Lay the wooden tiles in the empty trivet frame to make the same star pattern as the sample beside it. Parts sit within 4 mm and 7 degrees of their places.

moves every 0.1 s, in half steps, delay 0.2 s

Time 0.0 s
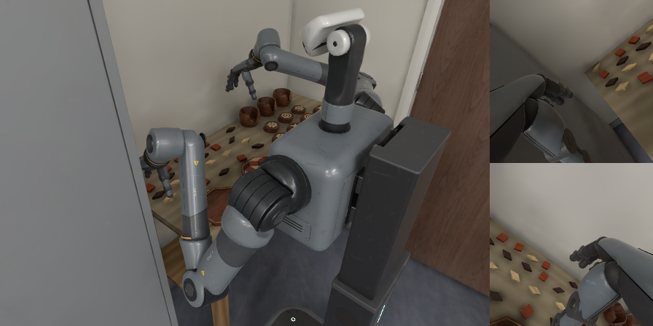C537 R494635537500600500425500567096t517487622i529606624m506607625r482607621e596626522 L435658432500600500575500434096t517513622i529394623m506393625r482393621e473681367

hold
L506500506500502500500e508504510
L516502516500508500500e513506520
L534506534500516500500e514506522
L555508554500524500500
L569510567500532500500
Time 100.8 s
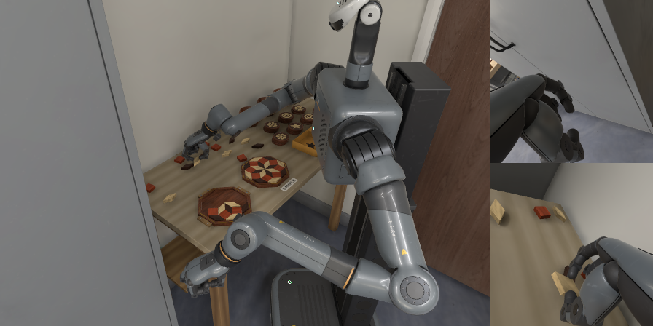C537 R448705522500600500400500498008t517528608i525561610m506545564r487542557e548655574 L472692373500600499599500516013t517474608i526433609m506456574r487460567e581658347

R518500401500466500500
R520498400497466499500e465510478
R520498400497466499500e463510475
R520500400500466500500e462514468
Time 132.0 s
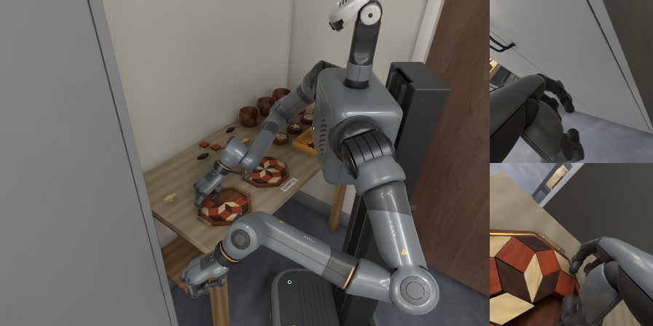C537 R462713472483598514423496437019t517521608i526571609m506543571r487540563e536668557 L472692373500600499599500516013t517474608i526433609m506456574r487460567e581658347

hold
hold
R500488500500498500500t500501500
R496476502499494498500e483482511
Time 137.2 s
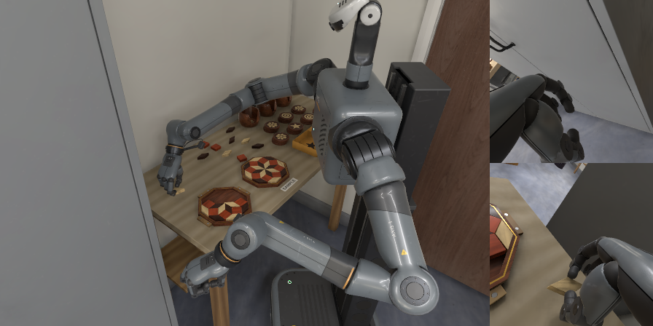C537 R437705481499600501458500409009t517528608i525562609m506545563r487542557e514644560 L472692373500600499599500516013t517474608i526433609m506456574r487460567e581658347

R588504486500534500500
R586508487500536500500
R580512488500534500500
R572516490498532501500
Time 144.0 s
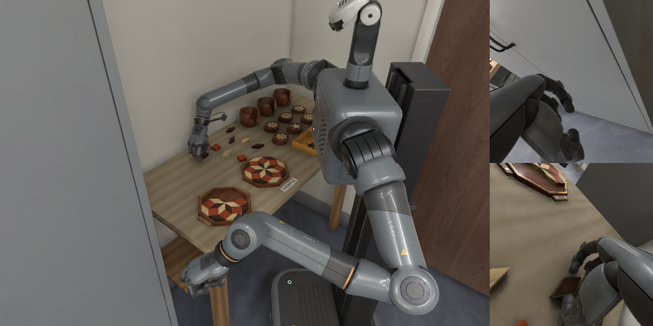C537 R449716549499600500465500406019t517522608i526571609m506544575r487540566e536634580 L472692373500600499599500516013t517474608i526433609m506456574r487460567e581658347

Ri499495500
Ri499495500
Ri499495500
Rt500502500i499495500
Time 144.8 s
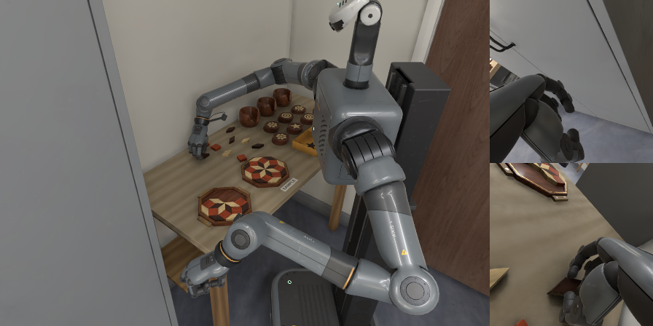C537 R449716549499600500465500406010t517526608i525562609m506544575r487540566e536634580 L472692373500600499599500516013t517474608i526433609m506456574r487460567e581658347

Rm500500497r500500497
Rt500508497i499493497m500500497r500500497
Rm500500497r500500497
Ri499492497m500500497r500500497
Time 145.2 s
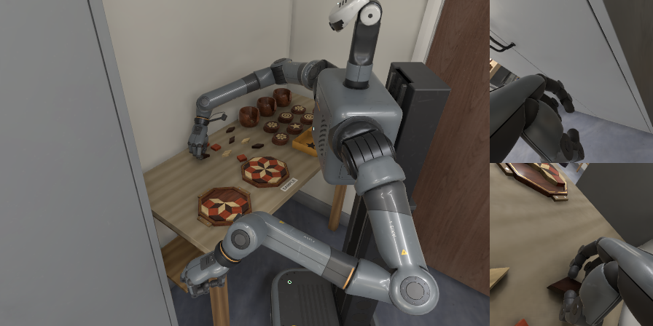C537 R449716549499600500465500406008t517528607i525562608m506544571r487540563e536634580 L472692373500600499599500516013t517474608i526433609m506456574r487460567e581658347

Rm500500497r500500497
R500498500
R500486500t501507497m500500497r500501498
R503472496
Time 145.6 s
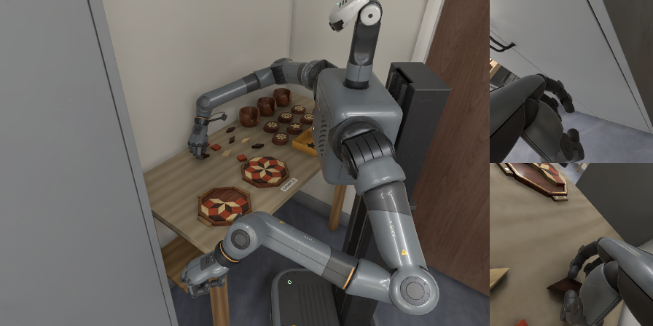C537 R449715549499600500465500406008t517528607i525562609m506544567r487540559e536634580 L472692373500600499599500516013t517474608i526433609m506456574r487460567e581658347

R512456475500496500500
R525448450500494500500m500501498r500501499
R536460425500492500500
R544482410500490500500
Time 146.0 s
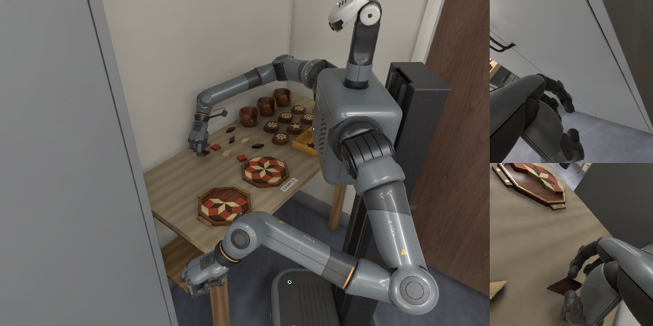C537 R451708546499600500466500406008t517528608i525562609m506544565r487541558e538631582 L472692373500600499599500516013t517474608i526433609m506456574r487460567e581658347

R548496400500490500500r500501499e504492503
R548500400500492500500e497496499
R546500401500492500500e494504497
R546500401500492500500e490510494
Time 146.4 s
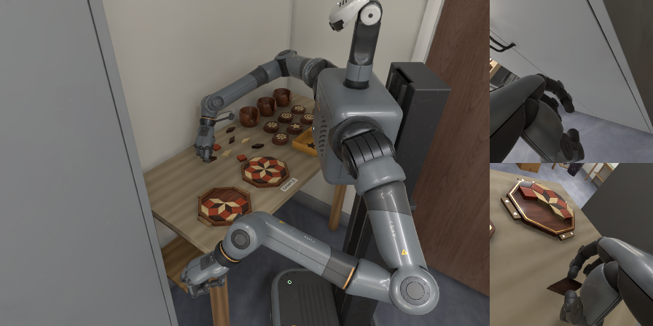C537 R460705526499600501473500404008t517528608i525562609m506545564r486542557e540627584 L472692373500600499599500516013t517474608i526433609m506456574r487460567e581658347

R547500399497490499500
R547500399497490499500
R546502401500492500500
R546506401500492500500
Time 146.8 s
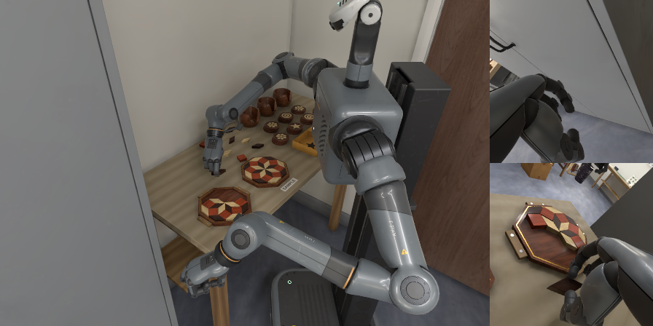C537 R470705504499600500479500402008t517528608i525562609m506545564r486543556e538629582 L472692373500600499599500516013t517474608i526433609m506456574r487460567e581657347

R545514407498492501500
R539518417498492501500
R529516441498494501500
R518512463500496500500
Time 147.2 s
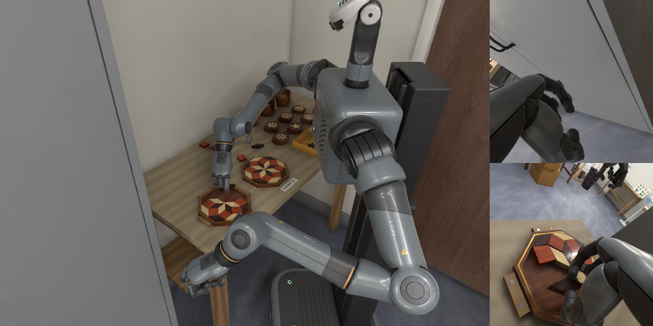C537 R481708481499600500486500401008t517528608i525562609m506545564r486543556e533640576 L472692373500600499599500516013t517474608i526433609m506456574r487460567e581657347

R509508484
hold
hold
hold
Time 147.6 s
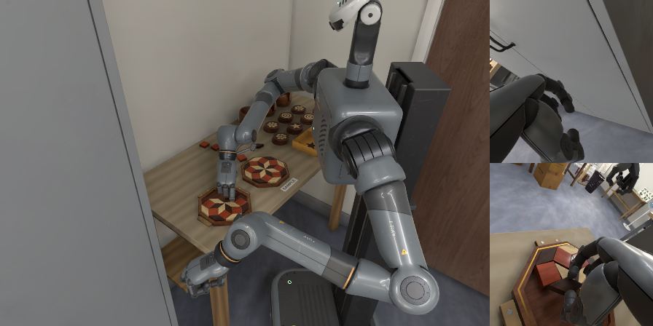C537 R483709476499600500488500401008t517528608i525562609m506545564r486543556e531643574 L472692373500600499599500516013t517474608i526433609m506456574r487460567e581657347

R498502501
R498506501497498499500
R498512501
R500514500
R503514496
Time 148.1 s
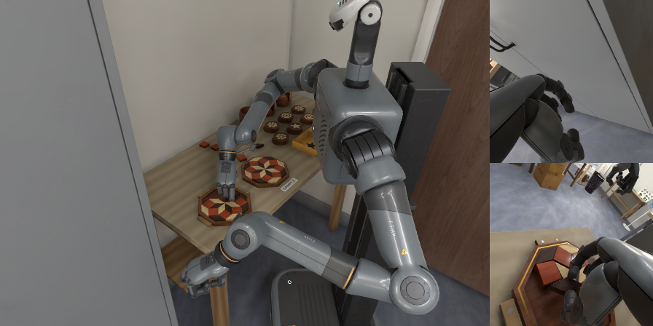C537 R483710477499600499488499401008t517528608i525562609m506545564r486543556e531644574 L472692373500600499599500516013t517474608i526433609m506456574r487460567e581657347

R501512493
R499506494
hold
R500500500
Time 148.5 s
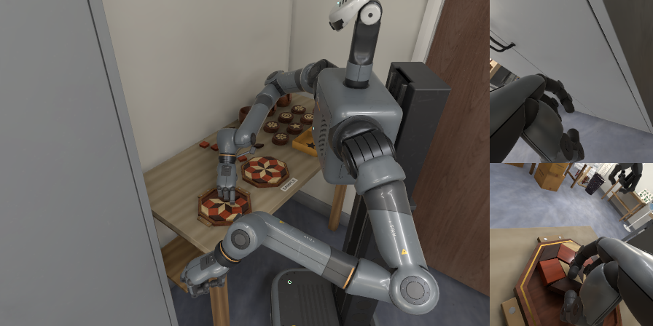C537 R483713476500600499489499401008t517528608i525562609m506545564r486543556e531645573 L472692373500600499599500516013t517474608i526433609m506456574r487460567e581657347

hold
Rt501505498i500494497
Rt500502499i500498499
Rt500499500i500501500
Rt500498500i500502500
Rt500497500i500503500
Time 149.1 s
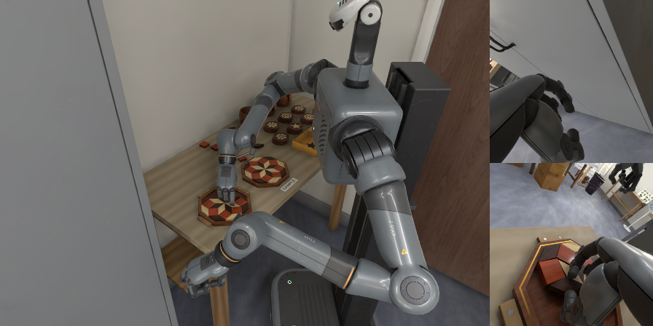C537 R483713476500600499489499401009t517528608i525562609m506545564r486543556e531645573 L472692373500600499599500516013t517474608i526433609m506456574r487460567e581657347

Ri500503500
Rt500499500
hold
hold
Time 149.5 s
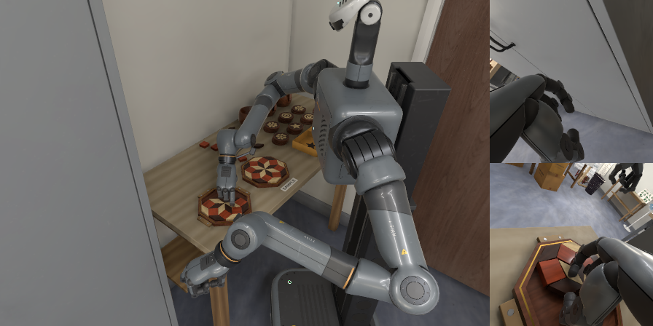C537 R483713476500600499489499401013t517525607i526565609m506545564r486543556e531645573 L472692373500600499599500516013t517474608i526433609m506456574r487460567e581657347

hold
R500496500 L500496500
R500482500e496478500 L500482500e500484500
R500466500t500501500i500501500m500499504r500499504e496462500 L500464500e500464500
R500454500m500500506r500499505e498454501 L500452500e499454498
R502450499m500500506r500499505e498454501 L500448500e499456498
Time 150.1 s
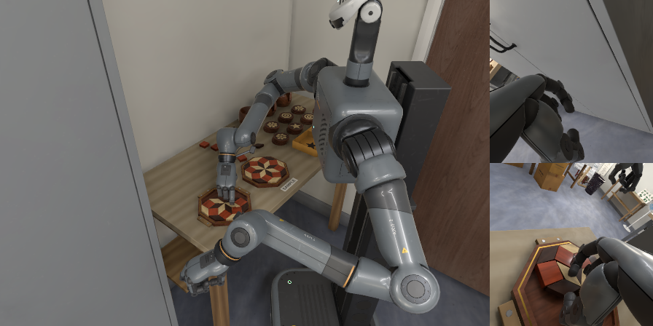C537 R483709476499600499489499401013t517526607i526566609m506544564r487542557e531641573 L472688373500600499599500516013t517474608i526433609m506456574r487460567e581654347

R500450500m500500506r500499505e498454501 L500450500e499458498
R500458500m500500505r500499505e500460500 L500460500e500460500
R500468500m500500504r500499504e501466497 L500470500e503462501
R500484500m500500502e501476497 L501484502e504472503
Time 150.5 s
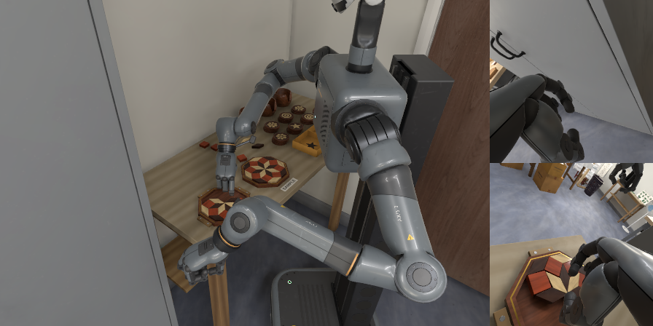C537 R483699476500600499489499401012t517526607i526566609m506544573r487541564e530631573 L472677373500600499599500516013t517474608i526433609m506456574r487460567e580644347

Rr500500501
hold
hold
R500498500
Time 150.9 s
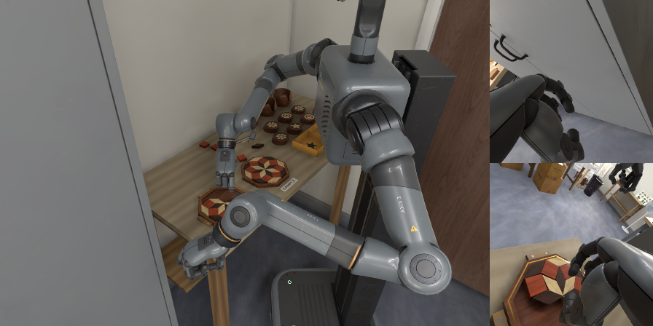C537 R483697475500600499489499401012t517526607i526566609m506544574r487540566e531628573 L472675373500600499599500516013t517474608i526433609m506456574r487460567e581641347

Rt500499500i500501500
R500500512500508500500
R499502523500518500500i500501500
R498504538500526500500
R498504549500534500500
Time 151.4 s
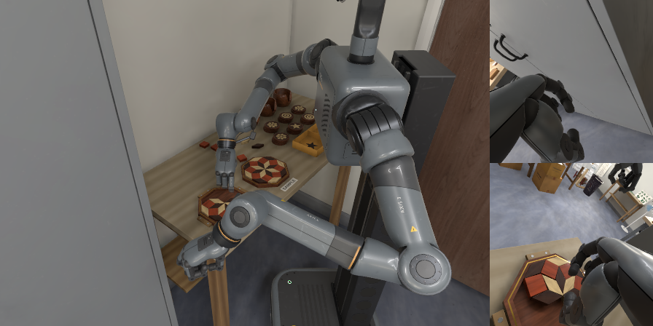C537 R483697477500600499484499401014t517525607i526567609m506544574r487540566e533628574 L472675373500600499599500516013t517474608i526433609m506456574r487460567e581641347

R498504554500536500500
R498504554500538500500
R497506552500538500500
R497506552500538500500
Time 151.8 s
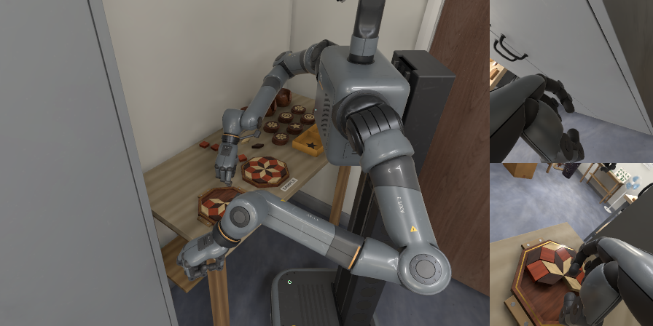C537 R482698486500600499464499407014t517525607i526567609m506544574r487540566e541627579 L472675373500600499599500516013t517474608i526433609m506456574r487460567e581641347

R496506555502538499500
R495506553502536499500
R495506553501536502500
R497504552501538502500
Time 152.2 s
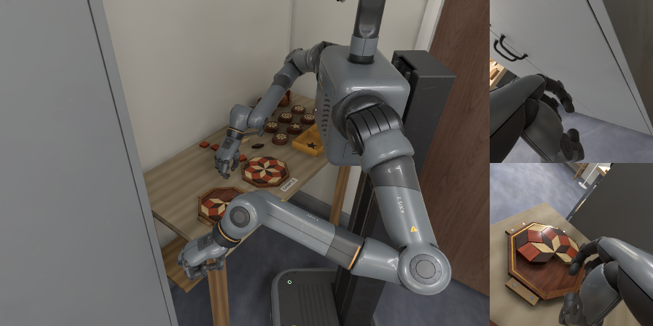C537 R481699499500600499436500423014t517525607i526567609m506544574r487540566e554625583 L472675373500600499599500516013t517474608i526433609m506456574r487460567e581641347

R498506554500538500500
R498506554500538500500
R496506555502538499500
R495506553502538499500
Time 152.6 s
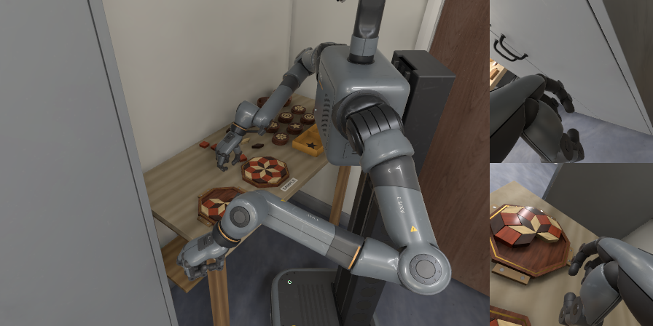C537 R481700511500600499417499444014t517525607i526567609m506544574r487540566e565626584 L472675373500600499599500516013t517474608i526433609m506456574r487460567e581641347

R497506552501538502500
R498506554501536502500
R498506554502536499500
R497504552502538499500
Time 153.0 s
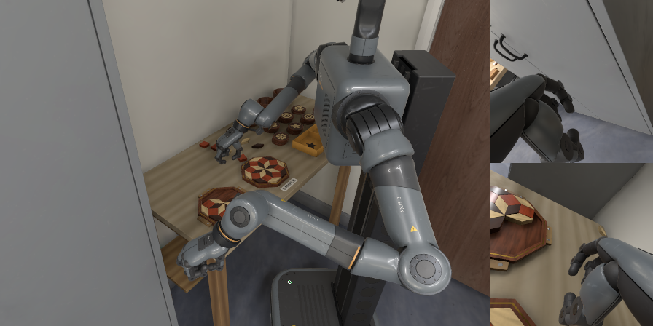C537 R480701521499600500406499466014t517525607i526567609m506544574r487540566e571628583 L472675373500600499599500516013t517474608i526433609m506456574r487460567e581641347

R495506553500538500500
R496506555500538500500
R498506554502538499500
R497506552503538501500
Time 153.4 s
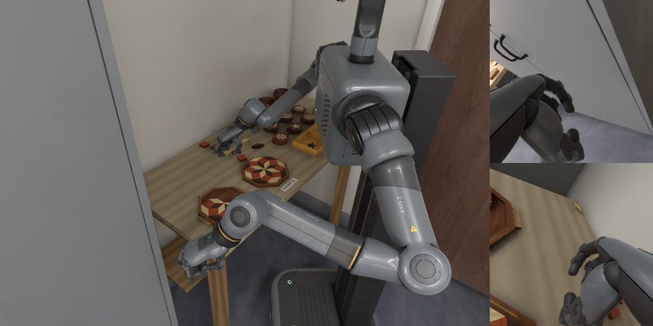C537 R479703534500600500400500497014t517525607i526567609m506544574r487540566e579632580 L472675373500600499599500516013t517474608i526433609m506456574r487460567e581641347

R497508552501536502500
R497510552500536500500e509516488
R495510553502538499500
R496510550502538499500
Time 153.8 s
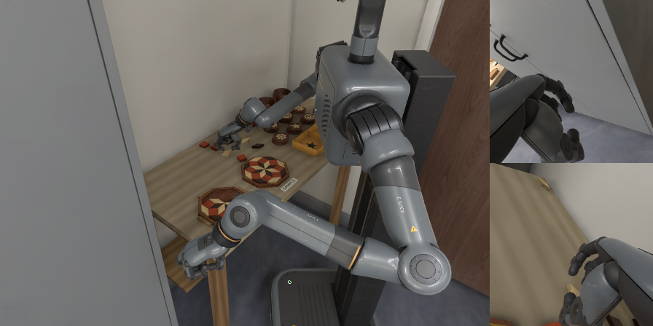C537 R479704546499600500403499525014t517525607i526567609m506544574r487540566e583636577 L472675373500600499599500516013t517474608i526433609m506456574r487460567e581641347

R497510545502532499500
R499510535500524500500
R499506519500514500500
R499502507
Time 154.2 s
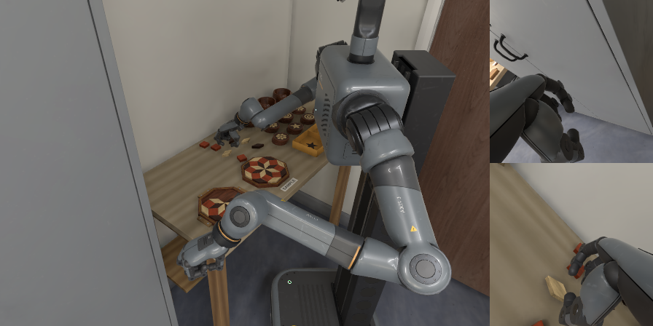C537 R478706556500600500412500548014t517525607i526567609m506544574r487540566e583639575 L472675373500600499599500516013t517474608i526433609m506456574r487460567e581641347

hold
hold
hold
R498506496
R496514493501500502500
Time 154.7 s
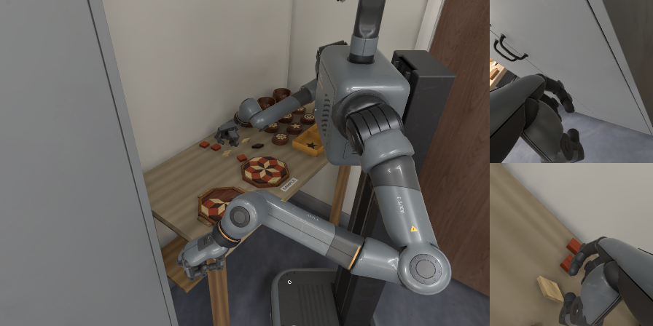C537 R478707558500600500415500553014t517525607i526567609m506544574r487540566e583641574 L472675373500600499599500516013t517474608i526433609m506456574r487460567e581641347

R494528489
R494538489
R496534493
R499524498
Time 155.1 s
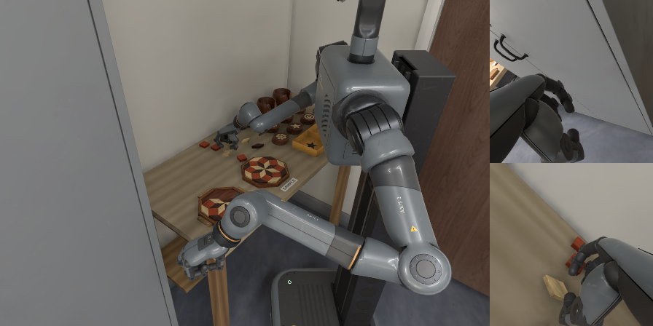C537 R477712556500600501415499553014t517525607i526567609m506544574r487540566e582643573 L472675373500600499599500516013t517474608i526433609m506456574r487460567e581641347

R500510500
hold
hold
Rt501503500i500497500
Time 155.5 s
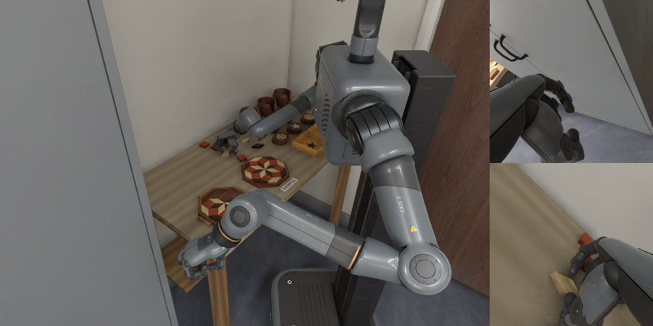C537 R477716556499600501415499553014t517525607i526567609m506544574r487540566e582646570 L472675373500600499599500516013t517474608i526433609m506456574r487460567e581641347

Rt501505500i500495500
Ri499495500
Rt500503500i499495500
Rt500498500i500499500
Rt500500499i500497498
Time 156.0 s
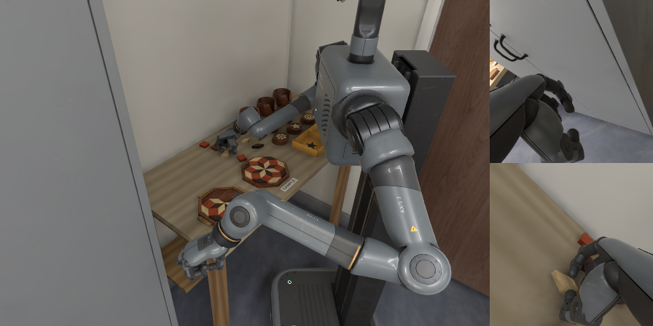C537 R477716556499600501415499553008t517529608i525563610m506544574r487540566e582646570 L472675373500600499599500516013t517474608i526433609m506456574r487460567e581641347

Rt501504498i500495497m500500497r500500497
Rt501508497i500492496
Rm500500497r500500497
Rm500500497r500500497
Rm500500497r500500497
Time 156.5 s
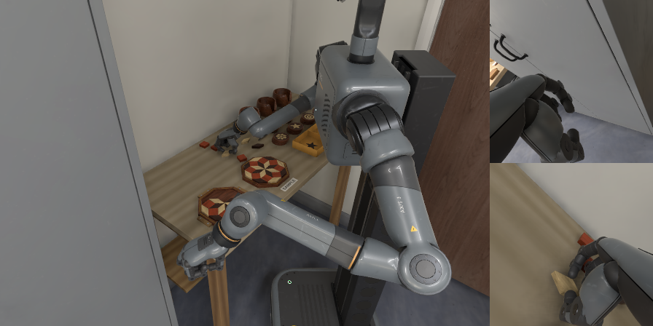C537 R477716556499600501415499553008t517528608i525562609m506544572r487540564e582646570 L472675373500600499599500516013t517474608i526433609m506456574r487460567e581641347

Rm500500497r500500497
Rm500500497r500500497
R500498500
R500488500m500500497r500501498e498492508
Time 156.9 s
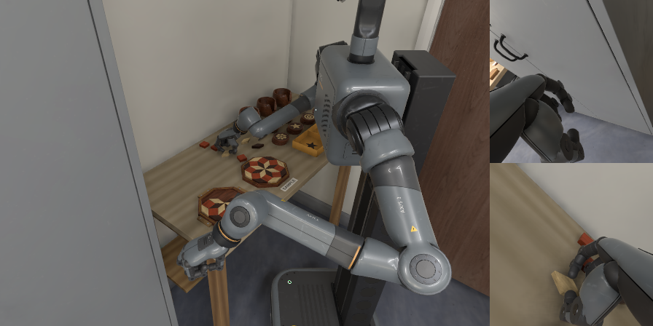C537 R477716556499600501415499553008t517528608i525562609m506544568r487540560e582646570 L472675373500600499599500516013t517474608i526433609m506456574r487460567e581641347

R501474497500498500500e501484513
R505460484500486500500e504474520
R508450466500474500500m500501498r500501499
R513460445500466500500
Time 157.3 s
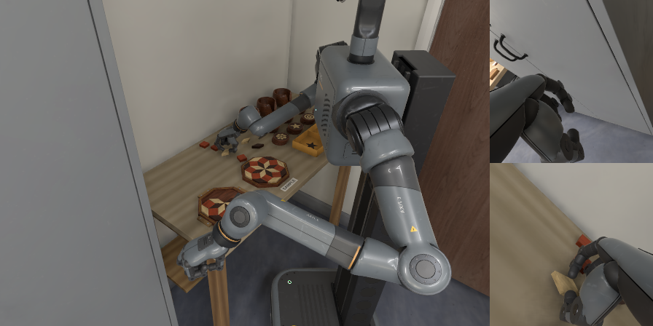C537 R477713556499600501415499553008t517528608i525562609m506544565r487541558e582644572 L472675373500600499599500516013t517474608i526433609m506456574r487460567e581641347

R516478430500464500500
R517492424500464500500
R517496424500464500500
R517500424500464500500e488492507
